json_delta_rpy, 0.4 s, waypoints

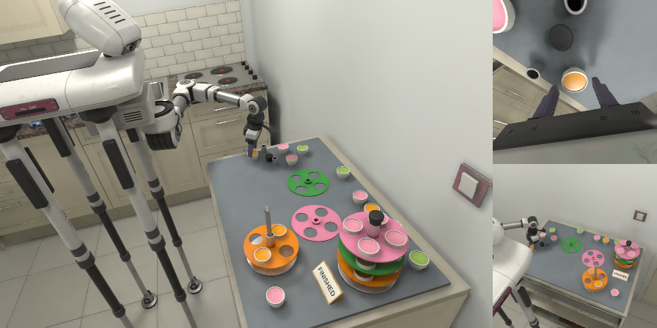R 583 117 65, -17 10 -98, -50 -87 0, 63. Base. Camera 372 -1018 808, 12 81 -58, 97 -23 -11

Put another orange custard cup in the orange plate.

{"arm": {"position": {"x": -0.3, "y": 0.0, "z": -13.5}, "rotation": {"roll": -0.3, "pitch": -0.1, "yaw": 0.7}, "grip": 0.21}, "base": {"forward": -0.5, "left": -0.1, "turn_left": 0.0}}
